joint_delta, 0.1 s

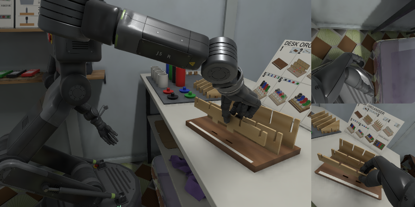R joints 95 116 -108 87 131 -45 -40, 270 -628 848, 9 27 -96, 99 -10 6, 0, tips 16 40 124, 24 54 125, 6 55 125, -10 43 56, -22 42 51. L joints -20 3 4 65 59 -22 48, 218 192 410, 46 -74 -48, -18 -61 77, 96, tips 15 12 123, 21 -106 124, 4 -106 125, -13 -107 122, -28 -104 102. Torso joints 249. Base. Camera -178 -988 1091, 48 81 -34, 86 -51 -1

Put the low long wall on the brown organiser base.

R522490445487518528467500t503516494i498491496m500493497r500499500l500500500 L500500500500502500499500t500500500i500500500m500500500
